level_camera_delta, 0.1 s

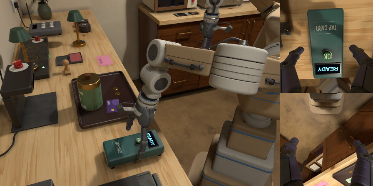R 283 450 917, 0 100 0, -44 0 -90, 126, tips 0 -74 146, 0 74 147. L -20 559 516, -26 96 -8, -31 -1 95, 108, tips 0 63 146, 0 -62 147. Camera 622, 0 58 81, 100 0 0

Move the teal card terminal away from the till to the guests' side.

R500500500 L500454500499501500500t500500500i500499500
